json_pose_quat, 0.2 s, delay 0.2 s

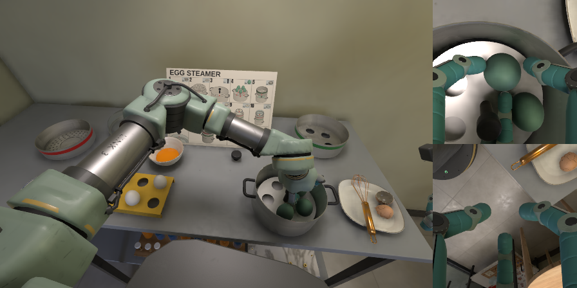R 351 -348 217, 0 0 -100, 41 -91 0, 36, tips 0 -26 146, 22 13 147, -22 13 147. L 481 -151 67, 33 -34 -88, 12 -91 40, 46, tips 0 31 147, 27 -16 147, -27 -16 146. Base. Head 14 44. Camera 106 17 565, 69 17 -70, 24 -97 0
{"right": {"position": [0.351, -0.348, 0.217], "rotation": [0.001, -0.978, -0.211, 0.002], "gripper": 0.036, "thumb": [0.000, -0.026, 0.146], "index": [0.022, 0.013, 0.147], "middle": [-0.022, 0.013, 0.147]}, "left": {"position": [0.481, -0.151, 0.067], "rotation": [0.193, 0.964, 0.095, 0.153], "gripper": 0.046, "thumb": [0.000, 0.031, 0.147], "index": [0.027, -0.016, 0.147], "middle": [-0.027, -0.016, 0.146]}, "base": [0.000, 0.000, 0.000], "head": [0.243, 0.769]}

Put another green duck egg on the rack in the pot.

{"right": {"gripper": 0.035, "thumb": [0.000, -0.025, 0.146], "index": [0.022, 0.013, 0.146], "middle": [-0.022, 0.013, 0.146]}, "left": {"position": [0.463, -0.132, 0.129], "rotation": [0.188, 0.965, 0.104, 0.152], "index": [0.027, -0.016, 0.146], "middle": [-0.026, -0.016, 0.146]}}
